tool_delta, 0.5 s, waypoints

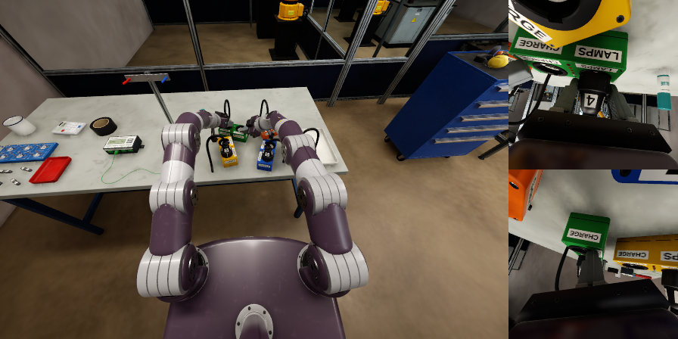R -57 617 696, -66 63 41, -22 36 -90, 0. L -153 608 751, 28 65 71, -93 0 37, 54. Camera 695, 0 81 58, 100 0 0

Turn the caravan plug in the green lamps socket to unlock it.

R510507508499502501500 L500500504472500476490
